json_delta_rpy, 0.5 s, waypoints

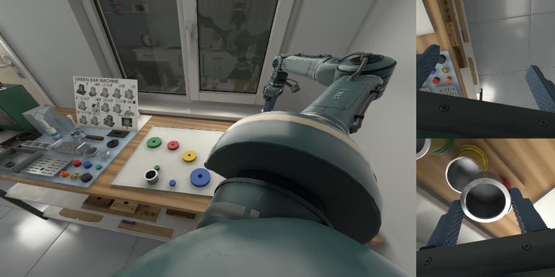R 123 -753 184, 0 0 -100, 21 98 0, 60. L 480 31 352, 0 0 -100, 0 100 0, 110. Base. Head -60 40. Camera 72 -73 517, 38 -66 -64, -87 -50 0

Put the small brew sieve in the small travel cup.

{"right": {"position": {"x": -11.5, "y": -29.9, "z": -9.6}, "rotation": {"roll": -0.5, "pitch": 0.3, "yaw": -0.3}, "grip": 0.45}, "left": {"position": {"x": 0.0, "y": -0.1, "z": -0.1}}, "base": {"forward": 0.2, "left": 0.4, "turn_left": 0.0}}
